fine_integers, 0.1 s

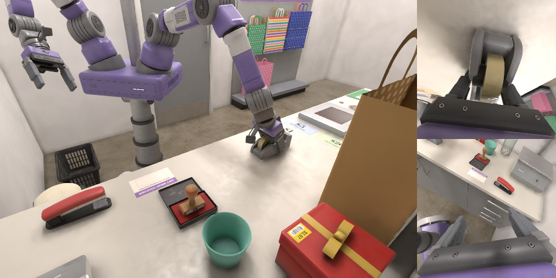R 380 -60 1134, 41 61 -68, 91 -18 38, 94. L 247 651 927, -36 35 -87, -70 -71 1, 62. Camera 951 550 1366, -83 -17 -54, -20 98 1
37962,-6043,113363,-19720,-18879,-11636,9400,24667,65146,92672,-26490,10924,7061,6230

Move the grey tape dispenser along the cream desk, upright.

37969,-6039,113360,-19721,-18878,-11635,9400,24766,65203,92703,-26469,10918,7044,4383
